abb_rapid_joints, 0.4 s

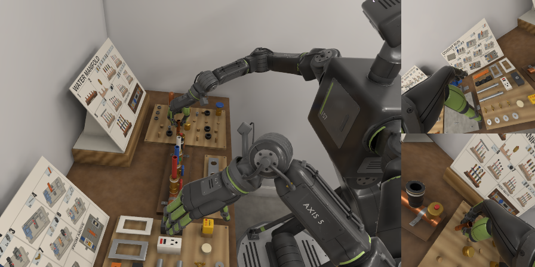R joints 50 58 -60 100 43 -60 46, 540 -308 888, 1 0 -100, 100 -3 1, 8, tips 15 34 124, 23 55 125, 6 57 125, -10 41 57, -21 41 52. L joints 74 59 -50 107 64 -90 39, 519 298 1113, 0 0 -100, -100 0 0, 96, tips 15 12 123, 21 -106 124, 4 -106 125, -13 -107 122, -28 -104 102. Torso joints 450. Base. Camera 584 650 1635, -11 -76 -64, -99 8 8
T_ROB_R: MoveAbsJ [50.2,58.2,-60.2,100.1,43.5,-60.3,46.0], vmax, fine, tool0;
T_ROB_R: g_MoveTo 7.5;
T_ROB_R: Set_thumb [15.4,33.9,124.2];
T_ROB_R: Set_index [23.3,55.5,124.9];
T_ROB_R: Set_middle [6.5,57.5,125.1];
T_ROB_R: Set_ring [-9.9,41.0,57.4];
T_ROB_R: Set_little [-21.5,40.7,52.0];
T_ROB_L: MoveAbsJ [74.3,58.6,-49.7,106.7,64.3,-90.0,38.7], vmax, fine, tool0;
T_ROB_L: g_MoveTo 96.0;
T_ROB_L: Set_thumb [15.0,12.0,123.1];
T_ROB_L: Set_index [21.1,-105.6,124.2];
T_ROB_L: Set_middle [4.0,-106.2,125.3];
T_ROB_L: Set_ring [-12.6,-106.9,121.5];
T_ROB_L: Set_little [-28.1,-104.4,102.2];
Set_torso [449.7];
Set_base [0.0,0.0,0.0];

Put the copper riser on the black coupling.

T_ROB_R: MoveAbsJ [54.7,58.4,-58.1,103.6,47.1,-67.4,45.4], vmax, fine, tool0;
T_ROB_R: g_MoveTo 0.0;
T_ROB_R: Set_thumb [16.4,44.4,120.7];
T_ROB_R: Set_index [22.5,50.9,123.1];
T_ROB_R: Set_middle [6.1,51.3,122.6];
T_ROB_R: Set_ring [-10.4,41.4,57.0];
T_ROB_R: Set_little [-21.4,41.4,51.2];
